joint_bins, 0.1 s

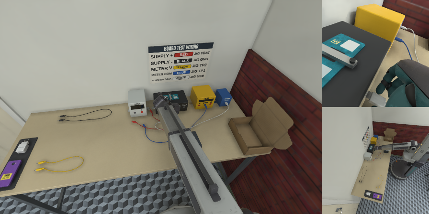R joints -15 77 186 -40 -66 115, 779 89 36, 34 11 -94, 19 -98 -4, 5, tips 15 29 104, 18 66 105, 7 32 69, -8 29 63, -18 31 56. Torso joints 688. Base. Head 0 46. Camera 35 172 849, 69 0 -72, 0 -100 0

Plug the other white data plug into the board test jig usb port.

129 128 128 131 127 127 16 129 128 128 128 128 128 128 129 130 128 128 131 128 128 131 128 128 128 128 128 128
